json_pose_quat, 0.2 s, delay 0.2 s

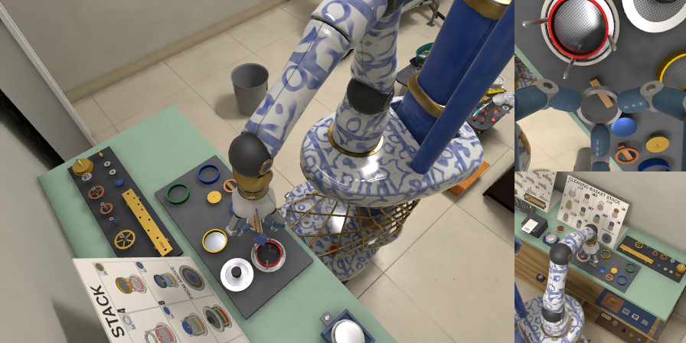R 421 212 72, 1 0 -100, 80 -60 1, 34, tips 0 -26 132, 21 12 132, -21 12 132. Camera 484 521 737, -13 -55 -83, -96 27 -3
{"arm": {"position": [0.421, 0.212, 0.072], "rotation": [0.002, 0.895, 0.446, 0.004], "gripper": 0.034, "thumb": [0.000, -0.026, 0.132], "index": [0.021, 0.012, 0.132], "middle": [-0.021, 0.012, 0.132]}}

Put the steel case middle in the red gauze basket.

{"arm": {"position": [0.411, 0.271, 0.086], "rotation": [0.002, 0.895, 0.446, 0.002], "gripper": 0.019, "thumb": [0.000, -0.024, 0.131], "index": [0.018, 0.010, 0.130], "middle": [-0.018, 0.010, 0.131]}}
